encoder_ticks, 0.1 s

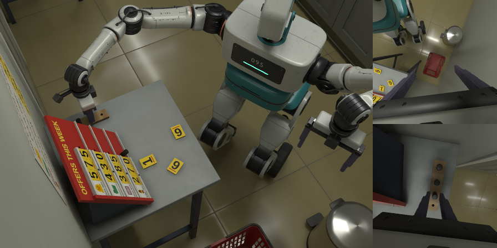R joints 102 49 -103 56 -81 91 34, 564 -454 39, 0 0 -100, -48 -88 0, 30. L joints -12 136 38 87 -44 107 -155, 376 339 311, 0 0 -100, 0 100 0, 128. Torso joints 221. Camera 1073 293 1464, -42 -26 -87, -56 83 2
3212,2609,876,2682,1122,3089,2440,30,1909,3597,2483,3038,1550,3264,288,128,221

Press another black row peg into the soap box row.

3213,2609,868,2683,1128,3081,2439,30,1909,3597,2483,3038,1549,3264,288,128,221
